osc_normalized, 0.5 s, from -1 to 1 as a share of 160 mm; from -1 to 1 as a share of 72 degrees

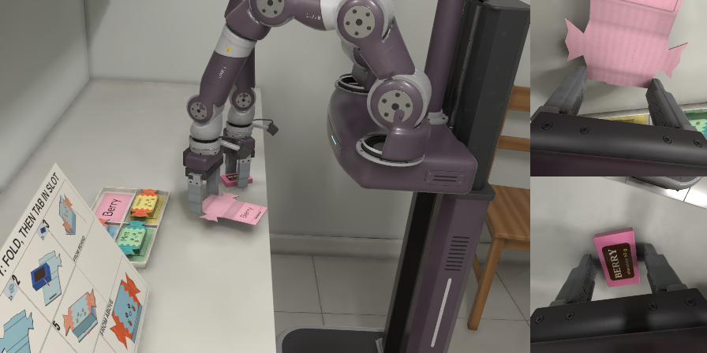R 358 -144 15, 1 0 -100, -44 90 0, 64. L 425 56 59, 0 0 -100, 34 94 0, 79. Base. Camera 337 1193 712, -4 -89 -46, -100 0 7

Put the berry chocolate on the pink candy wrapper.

[-0.003, 0.003, 0.002, 0.001, 0.003, 0.000, -0.17, 0.000, 0.000, 0.000, 0.000, 0.000, 0.000, -0.46, 0.000, 0.000, 0.000]
